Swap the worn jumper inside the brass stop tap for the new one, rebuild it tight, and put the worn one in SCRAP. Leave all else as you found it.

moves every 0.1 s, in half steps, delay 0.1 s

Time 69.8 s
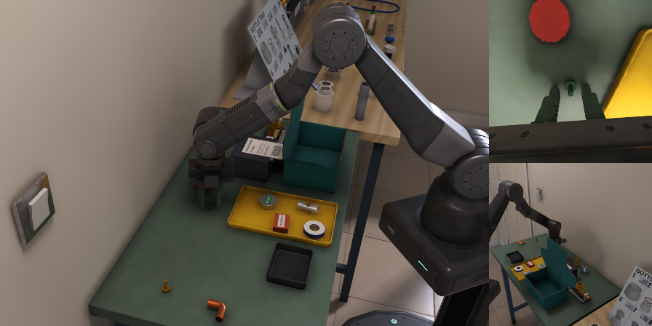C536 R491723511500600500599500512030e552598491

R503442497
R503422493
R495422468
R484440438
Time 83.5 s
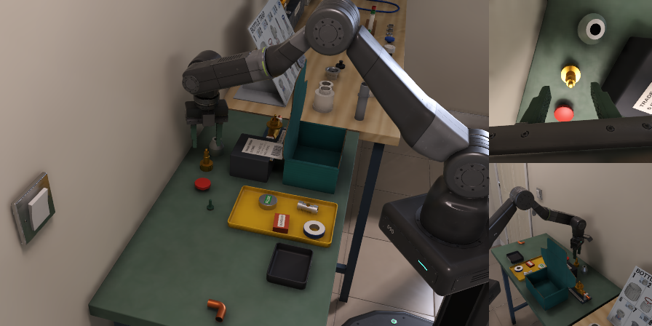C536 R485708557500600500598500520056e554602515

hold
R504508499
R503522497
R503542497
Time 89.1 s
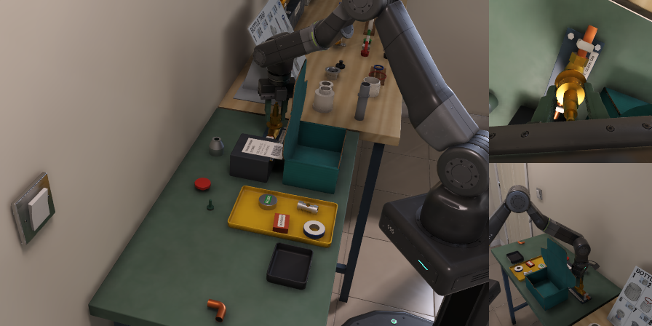C536 R536710598500600500598500520036e577593539

hold
hold
R502500498500540500500
R502500498500580500500
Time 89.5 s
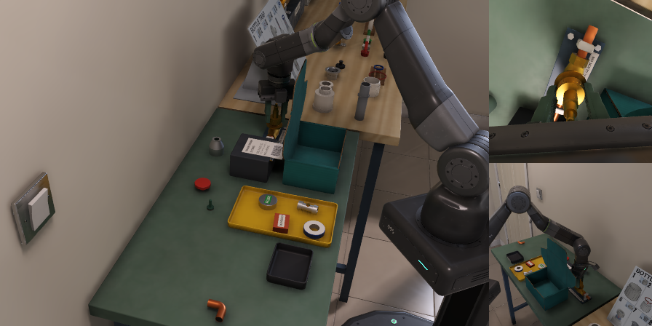C536 R536711598500600500598500520036e577593539

R502500498500594500500
R502500498500594500500
R502500498500596500500
R502500498500596500500
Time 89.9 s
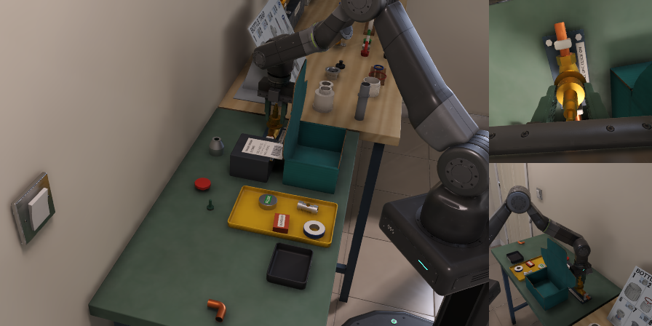C536 R536711598500600500590500457036e577593539

R502500498500596500500
R502500498500596500500
R502500498500596500500
R502500498500594500500
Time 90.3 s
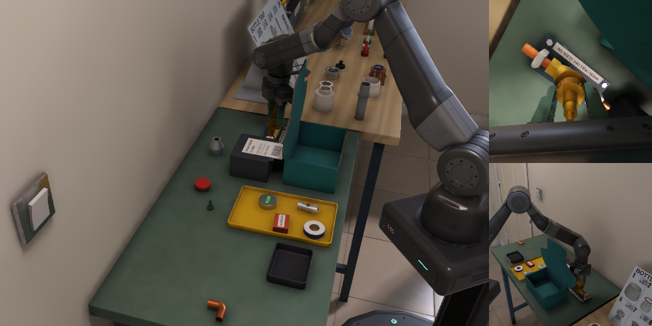C536 R536711598500600500539500408036e577593539

R502500498500594500500
R502500498500590500500
R502500498500564500500
R502500498500534500500
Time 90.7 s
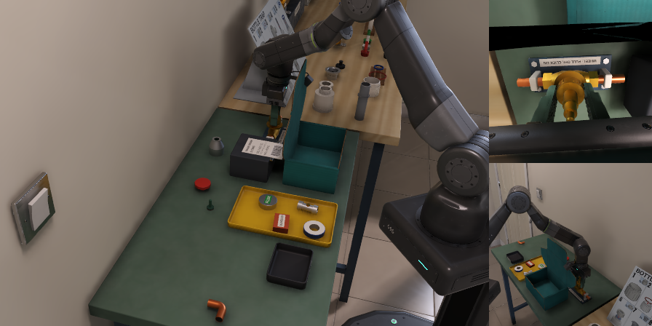C536 R536711598500600500470500405036e577593539

R502500498500514500500
hold
hold
R502498498
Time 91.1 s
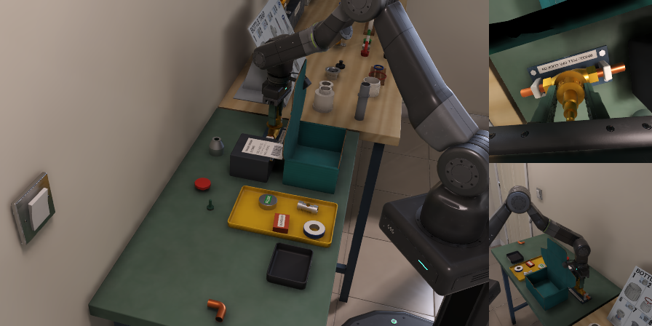C536 R536711598500600500455500410036e577593539

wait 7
R502498498500500500510
hold
hold
hold
hold
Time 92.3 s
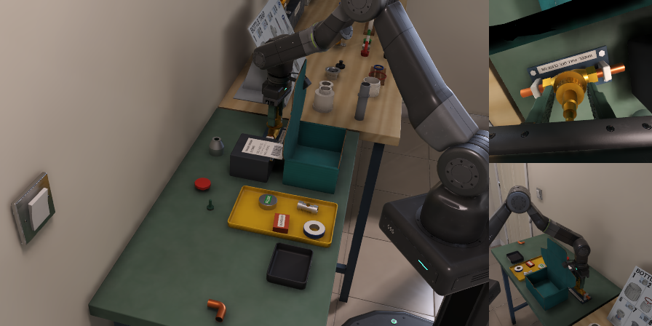C536 R536711598500600500455500410046e577593539

hold
R502500500500460500500
R502500500500420500500
R502500498500406500500
R500498498500404500500
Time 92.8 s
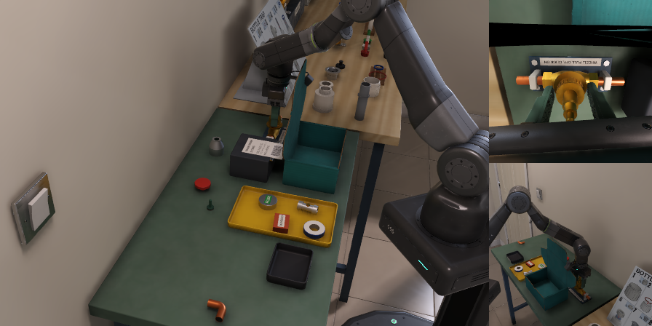C536 R536711598500600500492500400046e577593539

R500498498500404500500
R502498500500404500500
R502498500500404500500
R502498498500404500500
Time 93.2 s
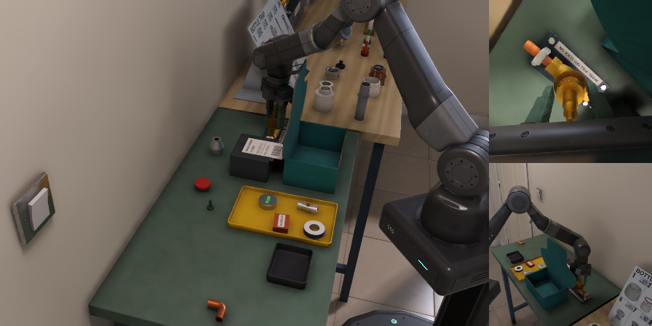C536 R536711598500600500560500420046e577593539

R502498498500406500500
R502498498500406500500
R502498500500404500500
R502498500500410500460
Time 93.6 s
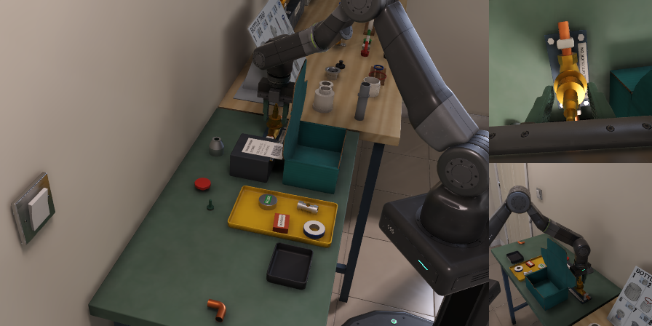C536 R536711598500600500598500479046e577593539

R502498498500436500460
R502498498500466500460
R502498498500488500462
hold
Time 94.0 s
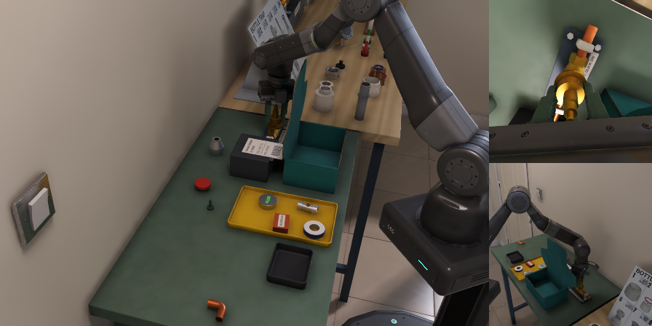C536 R536711598500600500598500520036e577593539

hold
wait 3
R502498498500540500500
R502498498500580500500
R502498498500594500500
